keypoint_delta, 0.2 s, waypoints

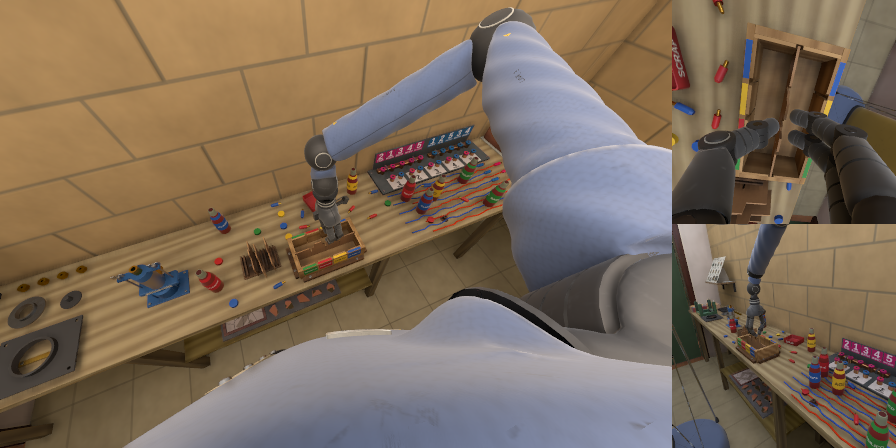R -29 775 458, 2 100 -4, 51 -5 -86, 12, tips 0 -18 176, 15 17 178, -15 16 178. Base. Head -15 57. Camera 1729, 0 84 54, 100 0 0

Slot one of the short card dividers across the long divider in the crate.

R471491498493499502508499501t500500500i500500500m500500500 B500500500
